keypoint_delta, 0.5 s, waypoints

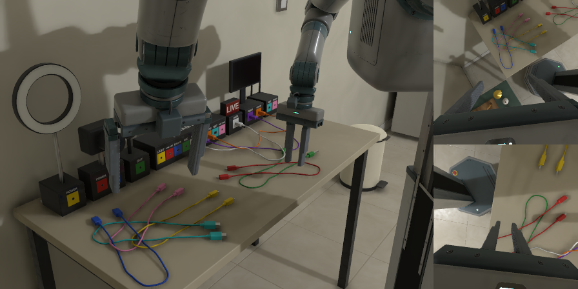R 232 585 1189, -4 100 -6, -80 0 61, 32. L -105 352 662, -15 94 31, 90 0 44, 128. Base. Camera 1425, 0 41 91, 100 0 0

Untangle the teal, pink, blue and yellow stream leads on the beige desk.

R358499363479501494530502530 L500500499499500501499501501 B500500500
